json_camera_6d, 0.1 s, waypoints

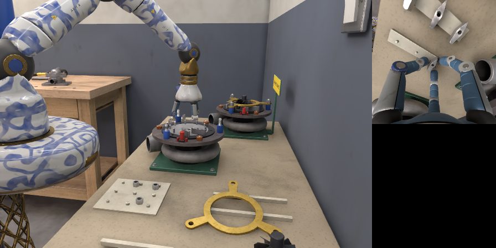R 8 4 1016, -1 96 28, 99 4 -10, 27, tips 0 -21 147, 19 11 147, -18 11 147. Base. Camera 317, 1 -96 -28
{"arm": {"position": [0.008, 0.004, 1.016], "rotation": [0.103, -0.277, 0.955, 0.995, 0.039, -0.096], "gripper": 0.027, "thumb": [0.000, -0.021, 0.147], "index": [0.019, 0.011, 0.147], "middle": [-0.018, 0.011, 0.147]}, "base": [0.000, 0.000, 0.000]}

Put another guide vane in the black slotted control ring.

{"arm": {"position": [0.009, 0.006, 1.016], "rotation": [0.108, -0.276, 0.955, 0.994, 0.043, -0.100], "gripper": 0.025, "thumb": [0.000, -0.020, 0.147], "index": [0.017, 0.010, 0.147], "middle": [-0.017, 0.010, 0.147]}, "base": [0.000, 0.000, 0.000]}
